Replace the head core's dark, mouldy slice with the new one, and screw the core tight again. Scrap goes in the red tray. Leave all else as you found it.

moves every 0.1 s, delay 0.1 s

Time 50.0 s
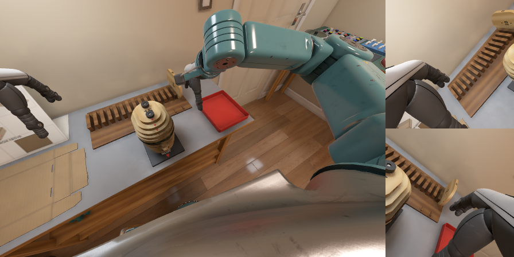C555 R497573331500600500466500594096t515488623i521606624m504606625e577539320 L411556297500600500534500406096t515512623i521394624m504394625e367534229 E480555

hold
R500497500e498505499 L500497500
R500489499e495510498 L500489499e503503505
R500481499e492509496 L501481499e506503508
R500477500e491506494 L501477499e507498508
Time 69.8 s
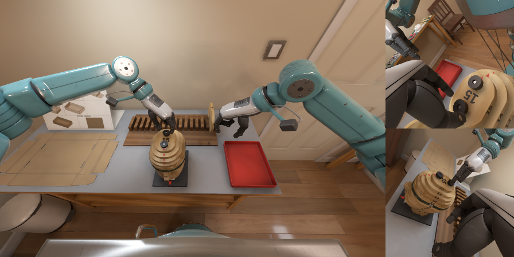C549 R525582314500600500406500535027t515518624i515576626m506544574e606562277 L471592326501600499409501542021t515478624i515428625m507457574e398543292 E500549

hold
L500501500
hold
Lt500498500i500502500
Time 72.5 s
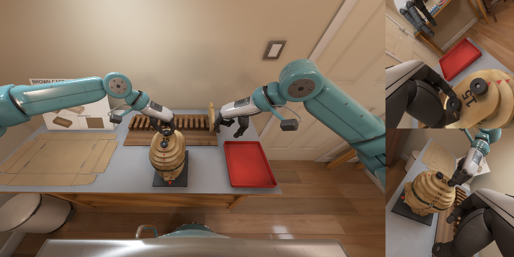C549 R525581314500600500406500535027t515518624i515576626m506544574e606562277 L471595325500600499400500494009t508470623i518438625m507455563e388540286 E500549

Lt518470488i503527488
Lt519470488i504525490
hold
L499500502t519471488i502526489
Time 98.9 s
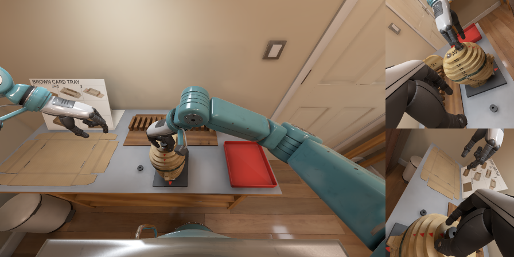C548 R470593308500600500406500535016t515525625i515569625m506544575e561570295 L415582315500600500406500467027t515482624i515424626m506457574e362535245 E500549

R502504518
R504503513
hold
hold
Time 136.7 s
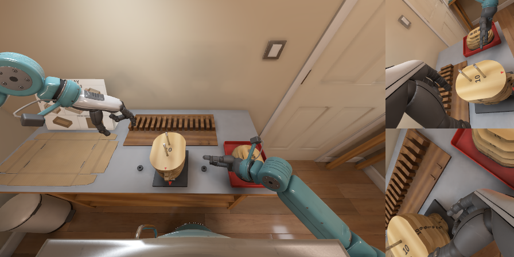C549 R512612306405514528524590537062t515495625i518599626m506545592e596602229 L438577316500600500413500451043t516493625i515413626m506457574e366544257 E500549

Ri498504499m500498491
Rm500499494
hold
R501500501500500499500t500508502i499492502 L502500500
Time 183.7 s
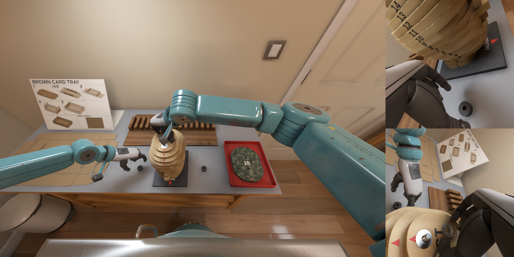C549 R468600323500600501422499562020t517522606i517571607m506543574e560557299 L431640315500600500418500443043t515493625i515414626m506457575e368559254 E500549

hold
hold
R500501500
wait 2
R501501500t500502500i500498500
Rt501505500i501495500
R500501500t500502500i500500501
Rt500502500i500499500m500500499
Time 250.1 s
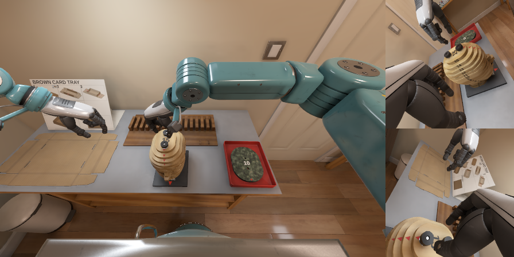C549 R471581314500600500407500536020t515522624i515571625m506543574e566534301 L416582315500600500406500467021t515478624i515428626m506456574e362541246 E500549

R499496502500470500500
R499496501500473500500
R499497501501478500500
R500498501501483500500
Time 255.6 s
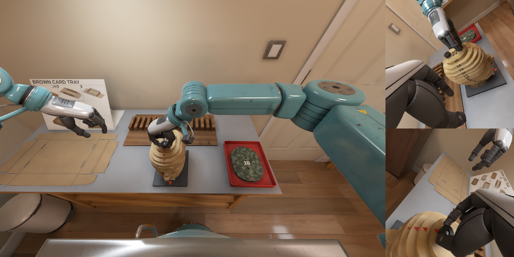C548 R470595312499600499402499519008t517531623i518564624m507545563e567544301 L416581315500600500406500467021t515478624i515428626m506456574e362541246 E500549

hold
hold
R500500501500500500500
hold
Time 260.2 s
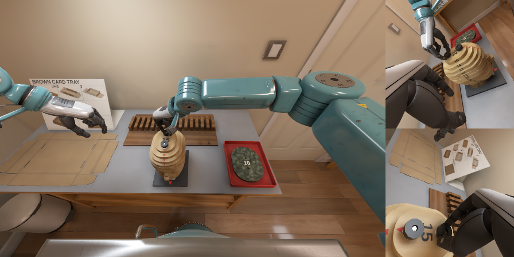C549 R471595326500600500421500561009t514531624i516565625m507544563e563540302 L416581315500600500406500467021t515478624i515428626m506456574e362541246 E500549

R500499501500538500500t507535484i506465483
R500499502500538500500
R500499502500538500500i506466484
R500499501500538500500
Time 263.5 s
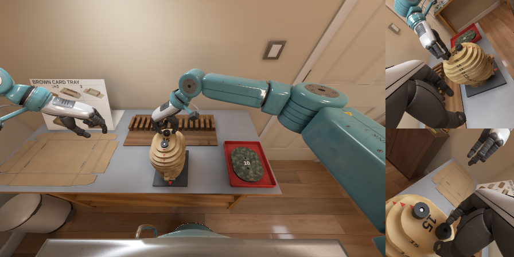C549 R471595327501600500400501491021t515521624i515571625m506543574e561546301 L416582315500600500406500467021t515478624i515428626m506456574e362541246 E500549

R499500499500456501500e458499498
R499500499500475500500
hold
R501500500500499500500
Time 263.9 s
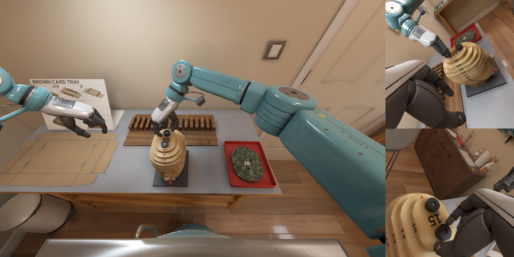C549 R471595326500600500416500445021t515521624i515571625m506543574e546547301 L416582315500600500406500467021t515478624i515428626m506456574e362541246 E500549

hold
hold
hold
Ri500499500
Rt500506500i500494500
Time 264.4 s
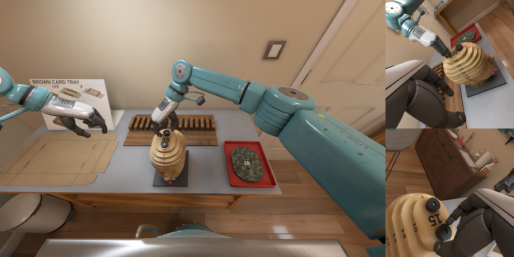C549 R471595326500600500416499445021t515521624i515571625m506543574e546547301 L416582315500600500406500467021t515478624i515428626m506456574e362541246 E500549

Rt500511500i500489500
Ri500493500
Rt501505499i501494498
Rt502518494i504479492m500500498
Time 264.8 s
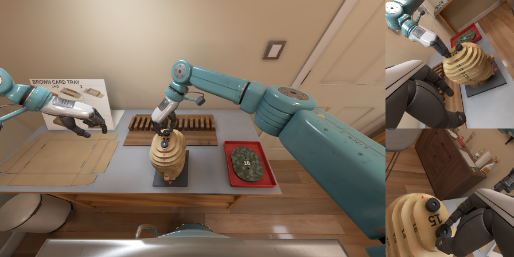C549 R471595326500600500416500445011t515529624i515566625m506543574e546547301 L416582315500600500406500467021t515478624i515428626m506456574e362541246 E500549

Rt504533485i506466483m500500497
Rt505537482i507462480m500500497
R501500500500501500500t505538481i507460479m500500497
R501500500500510500500m500500497
R500500500501523499500m500500497
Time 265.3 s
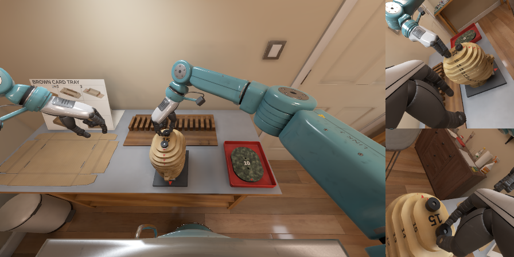C549 R471595326500600500416500446008t515531623i516565625m506543570e546547301 L416582315500600500406500467021t515478624i515428626m506456574e362541246 E500549

R500500500501530500500i508460478m500500497
R500500501500532500500e530491501
R500500501499527501500t506536482i507462480m500500497
R500500501500520500500
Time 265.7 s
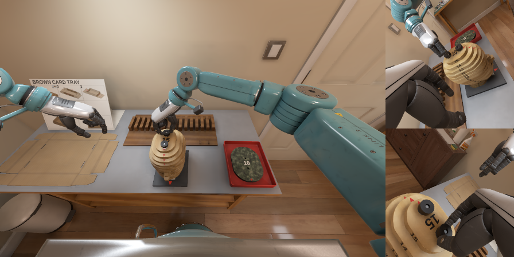C549 R471595326500600500402500481008t514531623i516565625m506543567e557546302 L416582315500600500406500467021t515478624i515428626m506456574e362541246 E500549

R500500501500517500500
R500500501500516500500t507535483i507463481m500501498
R500500501500516500500
R500500501500516500500e505487500
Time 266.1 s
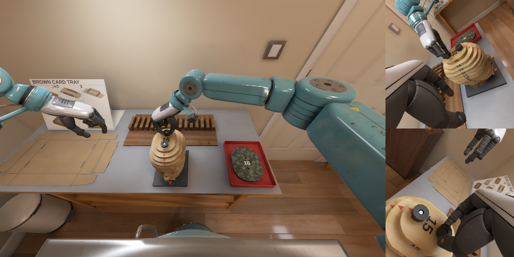C549 R471595326500600500401500511009t513531623i516564625m506544564e563541302 L416581315500600500406500467021t515478624i515428626m506456574e362541246 E500549

R501500501500516500500
R501500502500516500500i507464482m500501500
R501499502500516500500
R501500501500516500500t507535484
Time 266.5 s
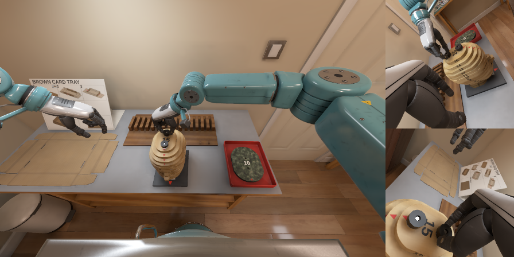C549 R471595326500600500405500531009t514530623i515564625m506544563e564538302 L416581315500600500406500467021t515478624i515428626m506456574e362541246 E500549

R500500501500516500500
R500500501500516499500
R500500501500516499500
R501500501500516500500
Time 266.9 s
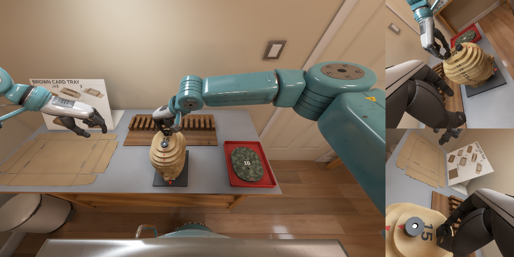C549 R471595326500600500414500551009t514530624i516564625m506545563e563535302 L416581315500600500406500467021t515478624i515428626m506456574e362541246 E500549

R501500501500516500500e495495500
R501500501500517500500
R501500501500517500500
R501500501500516500500
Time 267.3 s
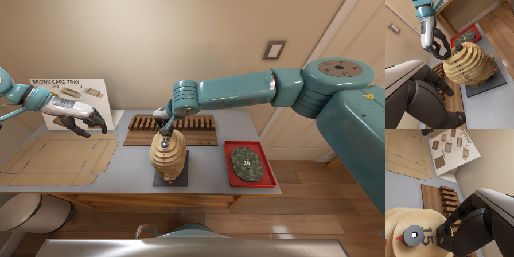C549 R471595326500600500431500572009t514530624i516564625m506545563e560534302 L416582315500600500406500467021t515478624i515428626m506456574e362541246 E500549

R501500501500516500500i506465483
R501500501500516499500
R501500501500516499500
R501500501500516500500t509535484i506466483
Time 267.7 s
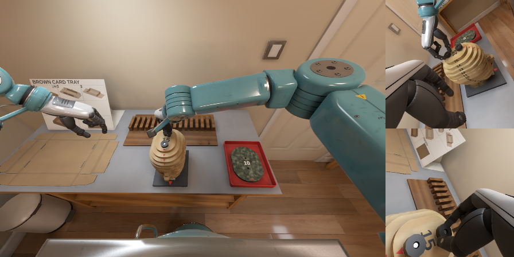C549 R471595326500600500448500586009t513530623i516564625m506545563e556534302 L416582315500600500406500467021t515478624i515428626m506456574e362541246 E500549

R502500501500513500500e490498500
R502500502500509499500
R502499502500507499500t513534484i505467484
R501500500500500500500
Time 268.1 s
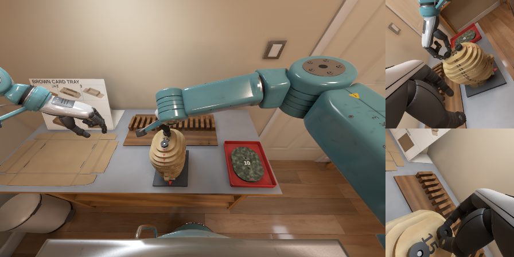C549 R471594326500600500461500592009t510530623i517564625m506545563e553533302 L416581315500600500406500467021t515478624i515428626m506456574e362541246 E500549

hold
hold
Rt515534484 L500501500
hold
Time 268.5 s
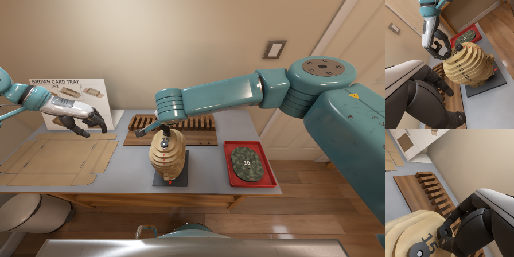C549 R470595326500600500461500592009t510530623i517563625m506545563e553533302 L416581315500600500406500467021t515478624i515428626m506456574e362541245 E500549

hold
R500500500500503500500t515535483
R500500500500507500500
R500500500500510500500
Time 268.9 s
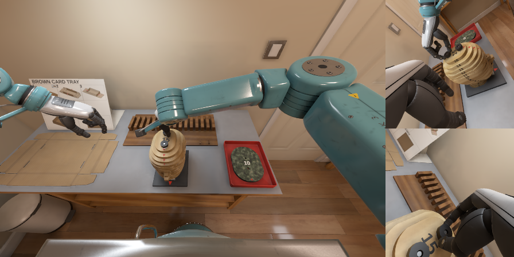C549 R470595326500600500462500592009t511530623i517563625m506545563e553534302 L416581315500600500406500467021t515478624i515428626m506456574e362541245 E500549

R500500500500511500500
R500500500500510500500t517536483i504467484
R501500500500509500500
R501500500500507500500t519536482
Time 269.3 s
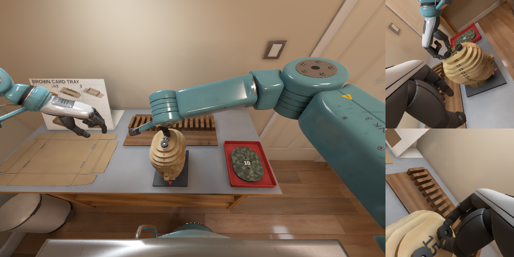C549 R470595326499600500475499597009t509531623i518563625m506545563e550534302 L416581315500600500406500467021t515478624i515428626m506456574e362541245 E500549

R501500500500505499500t520535483i504468485
R501500500500504499500
R501500500500504500500t522535483i504469485
R500500500500500500500t523534483i504470486
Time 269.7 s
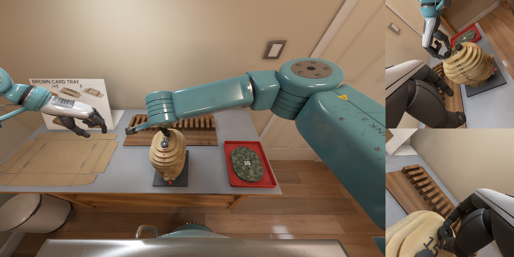C549 R470595326500600501480499598009t508531623i517563625m506545563e548534302 L416581314500600500406500467021t515478624i515428626m506456574e362541245 E500549

hold
hold
Ri505471487
hold
Rt520534485i505472488
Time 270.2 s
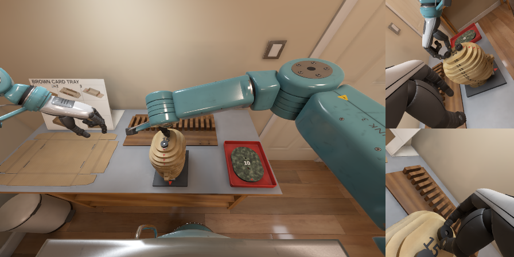C549 R470595326500600501478499597010t508530623i515563625m506545563e549534302 L416581314500600500406500467021t515478624i515428626m506456574e362541245 E500549

Rt512517496i502486496
Rt501500500i501500500
Rt501499500i501501500
Rt501499500i500502500
Rt502498500i500502500
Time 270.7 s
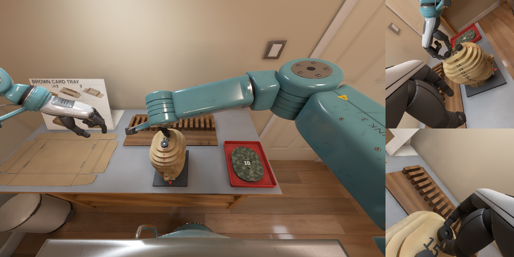C549 R470594326499600501479499598012t506528623i517565625m506545563e549534302 L416581315500600500406500467021t515478624i515428626m506456574e362541245 E500549

Rt501497500i499503500
Rt505492501i499507500m500499505
Rt506495501i499507500m500498507
Ri499503500m500498508
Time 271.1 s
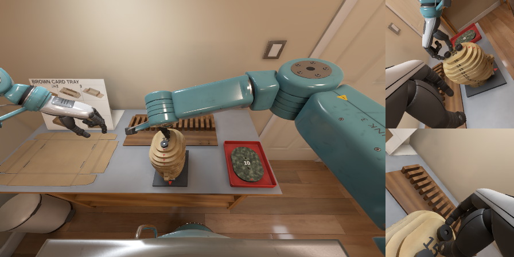C549 R470595326500600501480499598020t510523624i516571625m506544566e548534302 L416581315500600500406500467021t515478624i515428626m506456574e362541245 E500549

Rt503500500i499499500m500500506
R500494500500499500500t502500500i500498500
R500484499500497500500
R501483496500488500500m500500501
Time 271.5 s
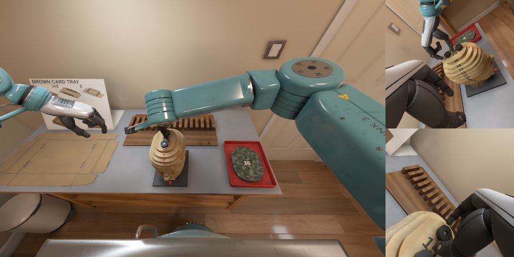C549 R470592326500600501478499598021t514522624i515572625m506544573e549533301 L416581314500600500406500467021t515478624i515428626m506456574e362541245 E500549

R500490492500474500500m500500501
R501497491500465500500e528499501
R501500490500462500500e526500500
R501500489500461500500e524501499
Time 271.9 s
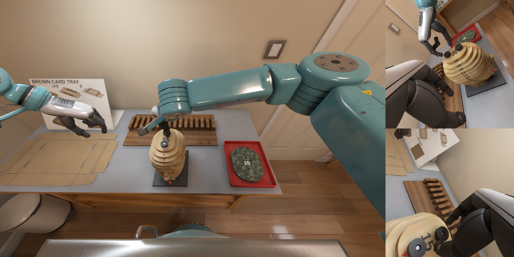C549 R470589322500600501438499578021t515521624i515572625m507544574e559531302 L416581314500600500406500467021t515478624i515428626m506456574e362541245 E500549

R501500489500461500500
R501500490500462500500
R501500490499462500500
R500500490500462499500
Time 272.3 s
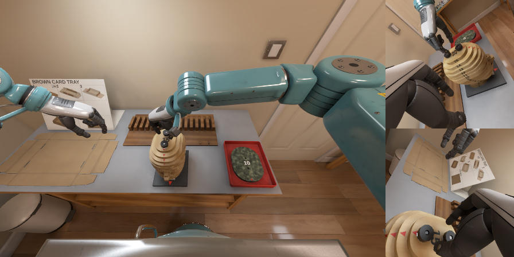C549 R471589318500600500408500540021t515521624i515572625m507544574e565533301 L416581315500600500406500467021t515478624i515428626m506456574e362541245 E500549

R500500490500461500500
R500502490500462500500
R501505490500464500500
R501510492500473500500
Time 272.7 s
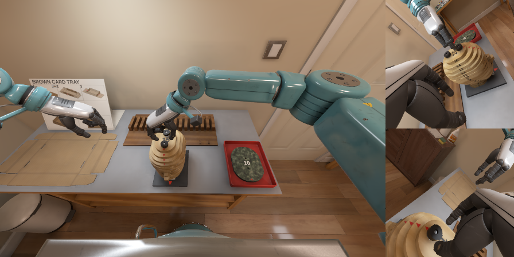C549 R471590313500600500402500480021t515521624i515572625m507544574e563541302 L416581315500600500406500467021t515478624i515428626m506456574e362541245 E500549

R500515496500487500500
R500514500
R500507500
hold
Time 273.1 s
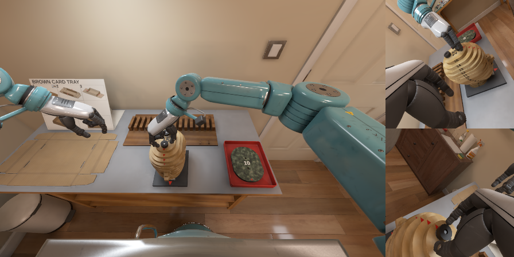C549 R471595312500600500405499469021t515521624i515572625m507544574e561546301 L416581315500600500406500467021t515478624i515428626m506456574e362541245 E500549

hold
hold
R500500501501499499500
hold
hold
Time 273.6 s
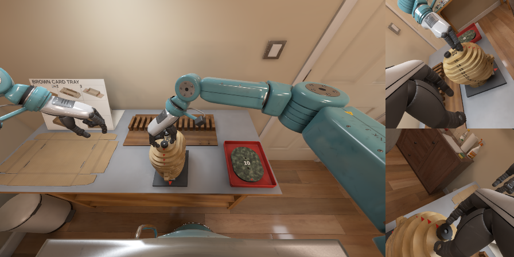C549 R471595313500600501405501468021t515521624i515572625m507544574e561545301 L416581315500600500406500467021t515478624i515428626m506456574e362541245 E500549

hold
Rt501505500i500495500
Rt500510500i500489500
Rt500503500i500496500
Rt501509498i501490497m500500499
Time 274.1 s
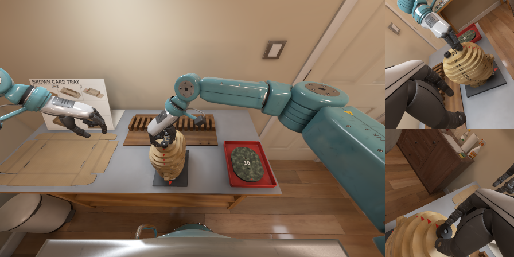C549 R471595313500600501405501468013t515527624i515567626m507544574e560545302 L416581315500600500406500467021t515478624i515428626m506456574e362541245 E500549

Rt503522492i504477491m500500497
Rt505536483i507464481
R500500501500504500500t505537482i507463480m500500497
R500499500500511500500t506538481i507461479m500500497
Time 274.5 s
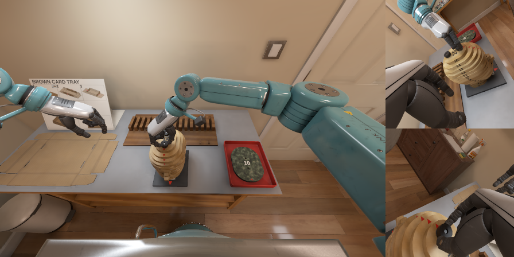C549 R471595312501600501405501468009t515530623i516565625m507544571e560545301 L416581315500600500406500467021t515478624i515428626m506456574e362541245 E500549

R500499500500517500500i507462480m500500497e510489500
R500500501500519500500m500500497
R500500502500520500500m500500497
R500500502500520500500
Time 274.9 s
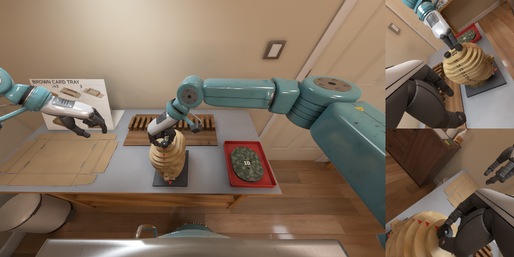C549 R471595312501600500400501491009t510530623i517564625m507544567e563542302 L416581315500600500406500467021t515478624i515428626m506456574e362541246 E500549

R500499502500517500500t513538481m500500497
R501499503500511500500e503491500
R501499503500506500500t517539480m500501498
R501499504501504500500
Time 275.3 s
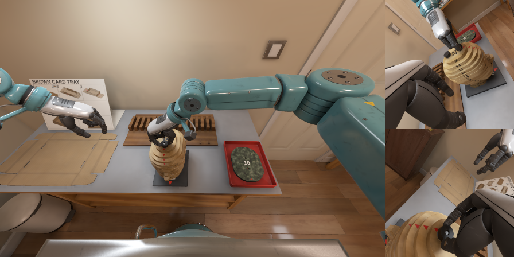C549 R471595312501600500401501510008t506531623i518564625m507544564e565538302 L416581315500600500406500467021t515478624i515428626m506456574e362541246 E500549

hold
Rt519539480m500501499
R501500504500502500500
hold
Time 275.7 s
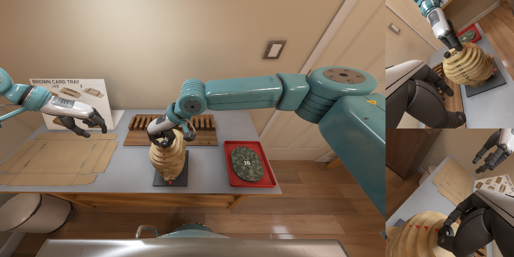C548 R471595312501600500401501512008t515531623i517563624m507545563e565538302 L416581315500600500406500467021t515478624i515428626m506456574e362541246 E500549

R501499505500503500500
hold
R501499505501503500500
R501499505501503500500
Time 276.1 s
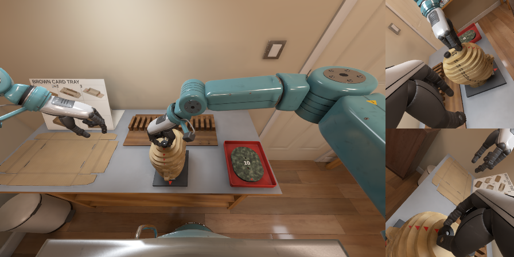C548 R470595312500600500401501514008t515531623i518563624m507546563e565537302 L416581315500600500406500467021t515478624i515428626m506456574e362541246 E500549

hold
hold
hold
R501499505500503500500
hold
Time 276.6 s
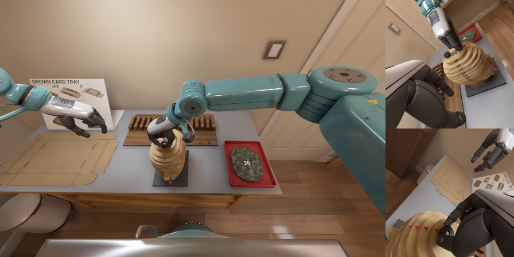C548 R470595312500600499401500516008t515531623i518563624m507546563e565537302 L416581315500600500406500467021t515478624i515428626m506456574e362541246 E500549

R501499505501504500500
R501499505501504500500
R501499505501504500500t511539480i505465481
R501499505500504499500
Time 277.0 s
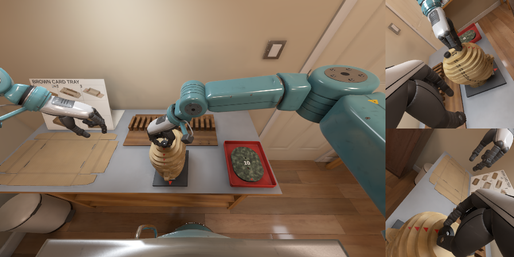C548 R470595312500600500402500519008t515531623i518563624m507546563e566537302 L416581315500600500406500467021t515478624i515428626m506456574e362541246 E500549

R501499506500504499500
R501499506501504500500
hold
hold
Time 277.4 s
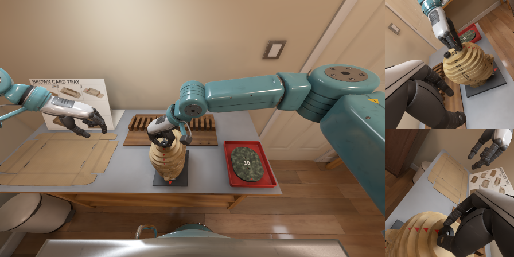C548 R470595312500600500402500521008t515531623i518563624m507546563e565537302 L416581315500600500406500467021t515478624i515428626m506456574e362541246 E500549

hold
R501499506500503500500t512539479
hold
R501499506501503500500
R501499506501504499500
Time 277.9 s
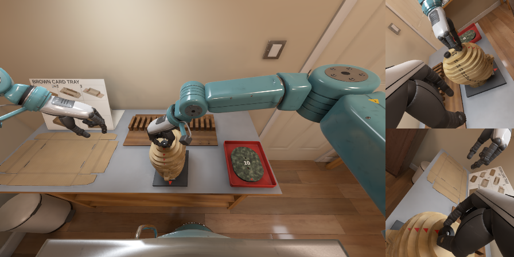C548 R470595311500600499403500522008t515531623i518563624m507546563e566537302 L416581315500600500406500467021t515478624i515428626m506456574e362541246 E500549

hold
R502499506501503500500
R502499506501503500500t513539479
hold
